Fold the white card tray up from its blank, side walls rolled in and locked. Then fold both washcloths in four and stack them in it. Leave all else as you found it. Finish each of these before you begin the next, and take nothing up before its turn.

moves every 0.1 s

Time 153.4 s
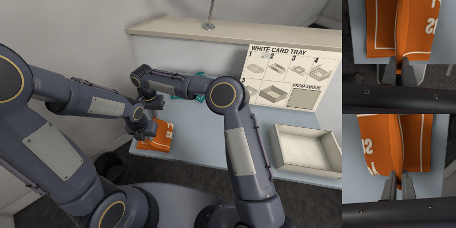C554 R482655355513598489402515516008e536577317 L477655328517598506597484481008e438534288

R487515502500500495500 L486515501499501496500
R489515501499499495500 L489515501500500496500
R491515501499499496500 L491516501500500496500
R494514501500500496500 L493514500499500496500
R495514500500500497500 L495513500499500497500
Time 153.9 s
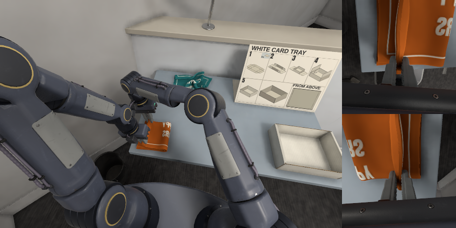C554 R476664356521597487404523516008e524587317 L471664329525597504595477481008e434538296

R497512499500499497500 L497511499500500497500
R499507499 L499507499
R500502499500500499500
hold
hold
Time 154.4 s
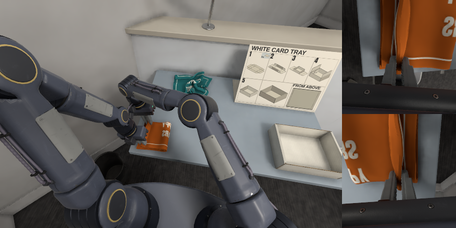C554 R475667356524596487405526515008e521590317 L470667329527596504595474481008e432541299

hold
hold
R502499499 L502500499
L503500499
R502499500 L502500499500501500500
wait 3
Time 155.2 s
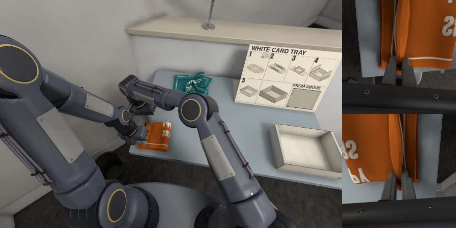C554 R475667356524596487405526515008e521590317 L470667329527596504595474480008e432541300

R500497499500500500510 L500498499500500500510
R498495500500500500522 L498496499500500500522
R494494500500500501500 L494494499500500501500
R492494500501500502533 L491494500500500502537
R490494500501500502500 L490493501500499502500
